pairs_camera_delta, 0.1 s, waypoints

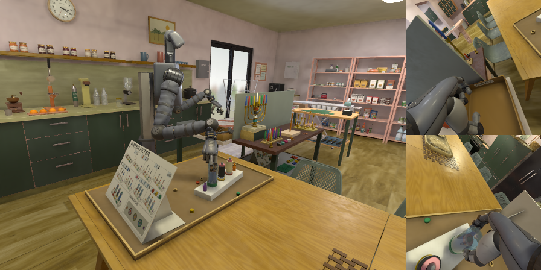R 52 162 1103, -3 96 27, -5 27 -96, 45, tips 14 17 124, 24 77 125, 6 77 125, -10 40 60, -21 40 54. L 125 -175 1931, -4 96 26, -92 -13 36, 28, tips 16 -17 107, 16 -77 108, 6 -44 74, -10 -41 66, -21 -39 59. Base. Camera 1361, 3 -96 -27

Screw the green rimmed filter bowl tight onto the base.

R: position x=+0 y=+0 z=-1 rotation rx=-0.7 ry=+13.0 rz=+4.4 grip=-14 thumb thumb_x=+0 thumb_y=+2 thumb_z=+0 index index_x=+0 index_y=-1 index_z=+0 middle middle_x=+0 middle_y=-1 middle_z=+0 ring ring_x=+0 ring_y=+0 ring_z=+0 little little_x=+0 little_y=+0 little_z=+0 | L: position x=+0 y=+0 z=+0 rotation rx=-0.1 ry=+0.0 rz=-0.1 grip=-1 thumb thumb_x=+0 thumb_y=-1 thumb_z=+0 index index_x=+0 index_y=+1 index_z=+0 middle middle_x=+0 middle_y=+0 middle_z=+0 ring ring_x=+0 ring_y=+0 ring_z=-1 little little_x=-1 little_y=+0 little_z=+0 | base forward=+0 left=+0 turn_left=+0.0
